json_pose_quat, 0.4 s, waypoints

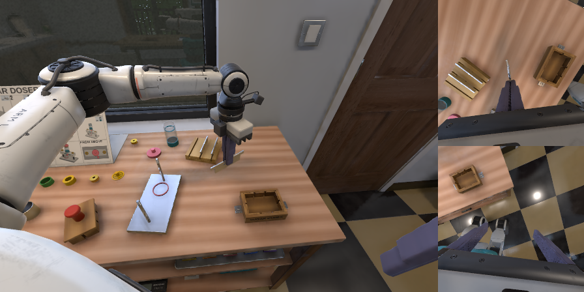R 304 -215 232, 0 0 -100, 0 -100 0, 128. L 516 170 97, 0 1 -100, -49 -87 -1, 3. Base. Head 24 41. Camera 147 35 498, 69 31 -66, 41 -91 0
{"right": {"position": [0.304, -0.215, 0.232], "rotation": [0.000, -1.000, 0.000, 0.000], "gripper": 0.128}, "left": {"position": [0.516, 0.170, 0.097], "rotation": [0.004, -0.968, 0.253, -0.001], "gripper": 0.003}, "base": [0.000, 0.000, 0.000], "head": [0.426, 0.715]}

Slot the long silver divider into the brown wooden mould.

{"left": {"position": [0.464, 0.051, 0.097], "rotation": [0.000, -0.885, 0.465, 0.000], "gripper": 0.000}}
